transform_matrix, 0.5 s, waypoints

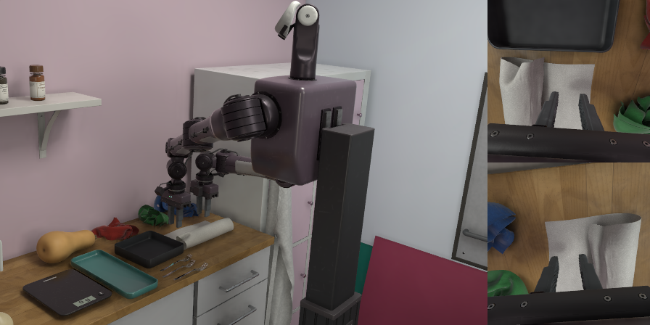R 567 -164 943, 0 0 -100, -100 1 0, 30. L 566 -15 942, 0 0 -100, 100 0 0, 30. Base. Camera -764 1255 1708, 60 -75 -27, -77 -64 6
right matrix: -0.006 -1.000 0.001 0.567 -1.000 0.006 0.004 -0.164 -0.004 -0.001 -1.000 0.943; gripper: 0.030
left matrix: 0.001 1.000 0.000 0.566 1.000 -0.001 -0.001 -0.015 -0.001 0.000 -1.000 0.942; gripper: 0.030
base: 0.000 0.000 0.000

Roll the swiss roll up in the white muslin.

right matrix: -0.039 -0.995 0.094 0.561 -0.999 0.039 0.004 -0.164 -0.008 -0.094 -0.996 0.981
left matrix: 0.002 0.995 0.098 0.562 1.000 -0.002 -0.002 0.003 -0.002 0.098 -0.995 0.981
